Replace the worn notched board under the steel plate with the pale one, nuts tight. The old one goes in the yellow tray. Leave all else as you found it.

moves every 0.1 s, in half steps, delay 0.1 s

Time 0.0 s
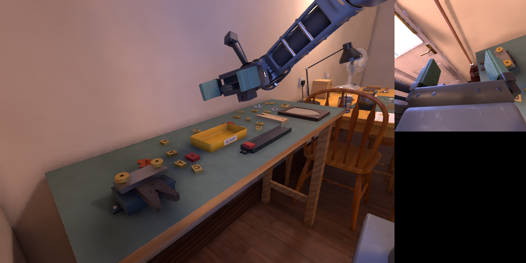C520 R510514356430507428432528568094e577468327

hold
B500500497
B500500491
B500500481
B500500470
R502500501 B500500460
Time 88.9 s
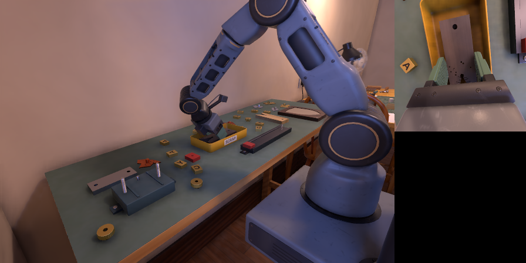C520 R515571432545580541566501425055e544475376

hold
hold
hold
hold
hold
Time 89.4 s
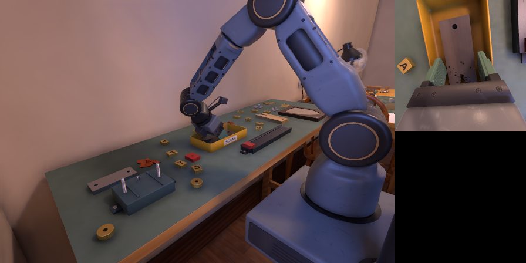C520 R515572432545580540566501425066e543475376

hold
R500476500
R502450501500502500510
R508422507499506502500
R517412518498512503500
R539426535495528509500
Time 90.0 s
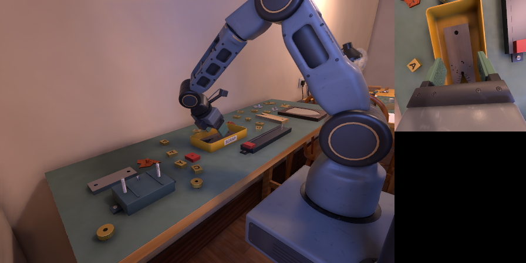C520 R516563433545580540565501424066e547472374

R561456553490542513500
R575482566490552517500
R580496572490556520500
R581502570493556519500
R582502573495558520500
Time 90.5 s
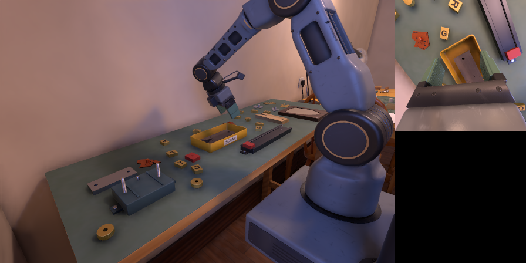C520 R531552446545588516534501406076e556471379

R579502574498558522500
R580502576501558522500
R580502576502556520500
R580502576505556519500
R579502578506556520500
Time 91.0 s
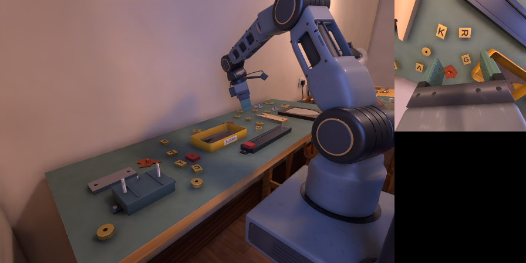C520 R552553465529595494482500402076e564476394

R579502578509558520500
R580502581512558519500
R578504580513556517500
R572514574515552514500
R563528566514548511500
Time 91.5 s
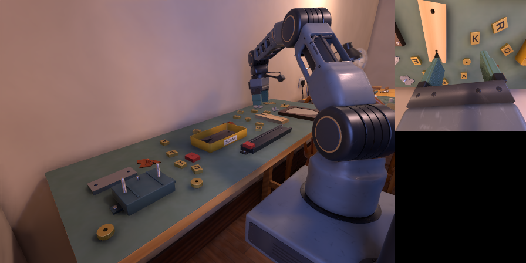C520 R573553486508599492436499423076e575486407

R541548544511534509500
R523566523509522505500
R506560509
R499542502503504499500
R498522499
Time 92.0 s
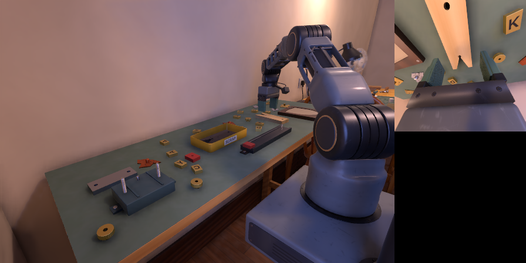C520 R583565496500600500417500444076e581495414

R498508499500500500500
hold
hold
hold
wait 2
R501518503500498500500
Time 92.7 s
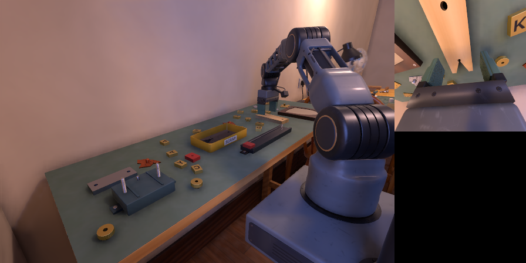C520 R583568496500600500417500444076e581496415

R503534507500494500500
R501540505
R501530503
R498518499
hold
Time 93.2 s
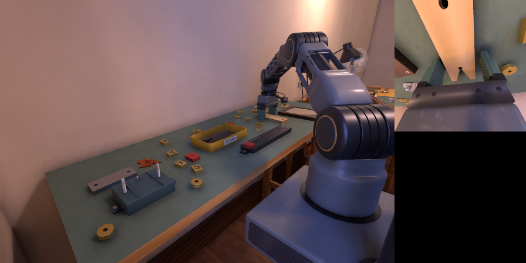C520 R583575497500600500419500442076e581499417

hold
R500498500500500500466
hold
hold
hold
hold
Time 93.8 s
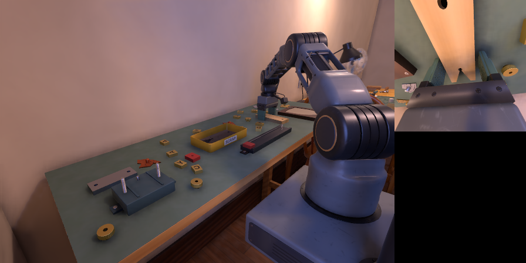C520 R583576497500600500419500442065e581499417

hold
hold
hold
R500478500
R500452500
R502422501
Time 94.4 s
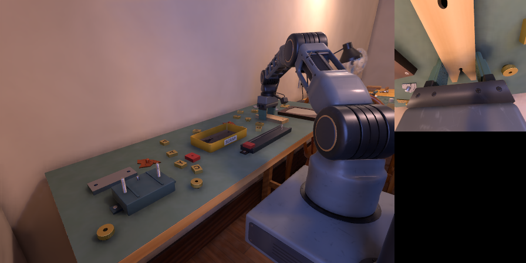C520 R583574497500600500419500442055e581499417

R498410499
R489418487500496500500
R476440469500492500500
R461468444500480500500
R446488423500468500500
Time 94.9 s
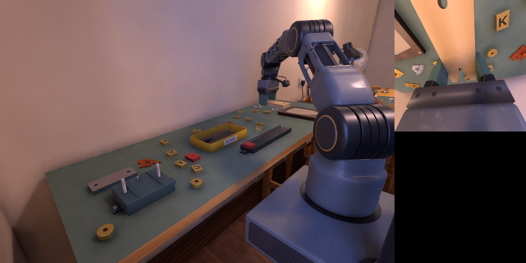C520 R581555494500600500420500440055e580490411

R437498411498454499500
R435498410498446499500
R436498410497440501500
R434498409499438502500
R436498410499438502500
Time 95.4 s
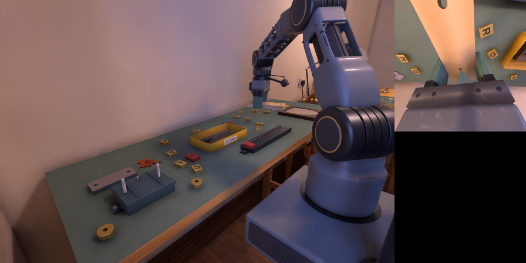C520 R565554472500600500451500413055e574475394

R437498408500436500500
R437498408498438499500
R434498409497438501500
R435498410499438502500
R436500410499438502500
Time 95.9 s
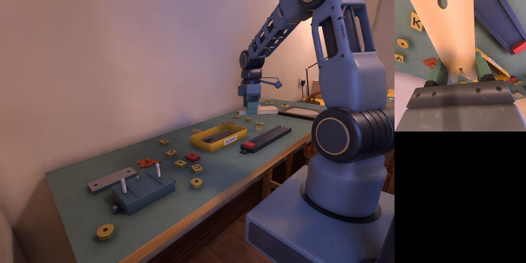C520 R548554449500600500505500400055e571467377

R436498410500438500500
R434498409498438499500
R434498409497438501500
R434500411497438501500
R434500411499436502500
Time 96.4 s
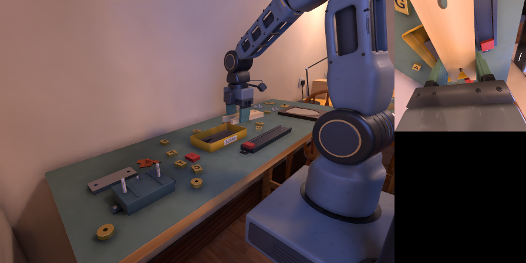C520 R532554425500600500557500418055e571463363

R436498410499438502500
R434498409499438502500
R434498411498438499500
R433500410498438499500
R433498410499438502500
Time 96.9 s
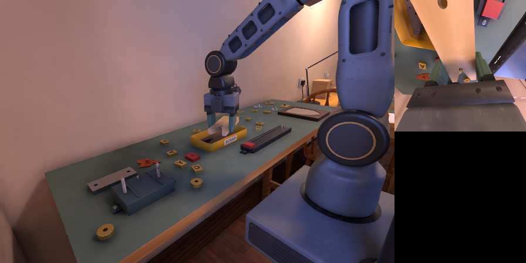C520 R515554401501600501592500462055e572462356

R434498409499438502500
R434498409497438501500
R433500410497438501500
R433500410499438502500
R433500410499438502500
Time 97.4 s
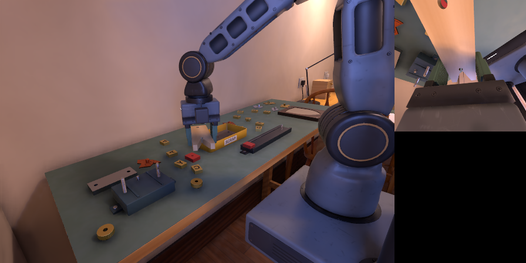C520 R498554378501600500599499517055e567463354

R431500409499440502500
R431500409498448499500
R434500411498458499500
R439500419499472502500
R449506434499484502500
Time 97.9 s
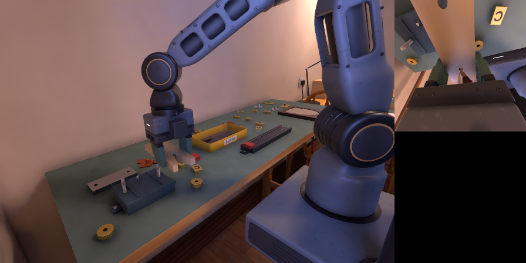C520 R482554354501600500579499562055e556465351

R466524456
R481544477
R492546493
R498536499
R498518499
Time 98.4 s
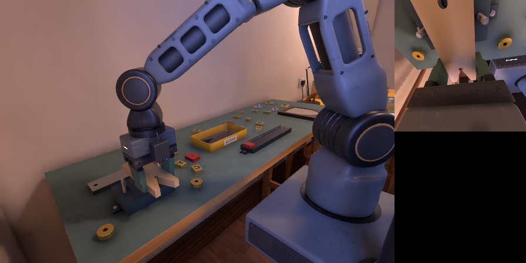C520 R474561344501600500574500567055e546469348

hold
R500500500
hold
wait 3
R500506500
R500514500
